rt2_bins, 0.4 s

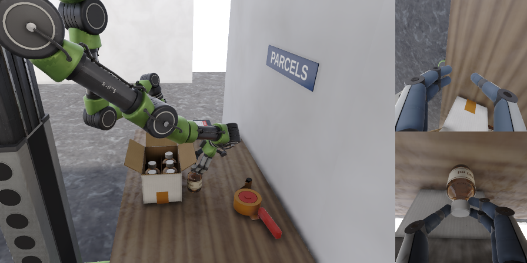R 472 140 111, -50 -1 -86, 12 -99 -6, 28, tips 0 -25 145, 12 22 146, -12 19 147. L 283 503 162, -30 -3 -95, 95 9 -30, 35, tips 0 27 146, 12 -25 146, -12 -26 146. Base. Camera 342 -813 744, 13 89 -43, 99 -13 3

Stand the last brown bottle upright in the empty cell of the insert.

0 135 128 139 128 128 128 231 128 133 127 128 124 127 128 124 127 128 128 128 128 128 128 184 128 128 128 128 128 128 128 128 128 128 128 128
